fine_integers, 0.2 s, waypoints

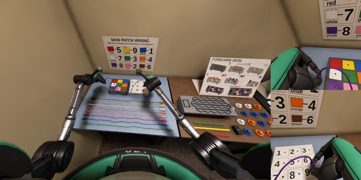R 555 -73 126, 30 33 -89, 82 -58 6, 0, tips 14 36 124, 16 58 125, 7 44 65, -10 42 58, -21 41 53. L 586 240 128, 26 -38 -89, -89 -44 -7, 1, tips 14 -35 124, 16 -57 126, 7 -44 65, -10 -42 58, -21 -41 52. Base. Head 0 49. Camera 89 0 617, 64 0 -77, 0 -100 0
55466,-7300,12589,-25760,-13592,-6520,37,1421,3590,12401,1616,5815,12536,666,4440,6544,-974,4219,5809,-2120,4114,5299,58576,24021,12773,24336,-15385,6486,66,1398,-3507,12431,1588,-5724,12562,656,-4423,6510,-1013,-4247,5776,-2144,-4103,5238,0,0,0,16,8489

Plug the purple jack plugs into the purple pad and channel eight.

56224,-5538,11155,-24623,-11951,-8484,59,1521,4439,12151,1717,4913,12285,660,4441,6489,-983,4220,5796,-2075,4114,5318,58677,21629,11345,23338,-13524,8225,45,1510,-4182,12251,1677,-5038,12326,649,-4410,6481,-1023,-4259,5778,-2142,-4111,5326,0,0,0,12,8478
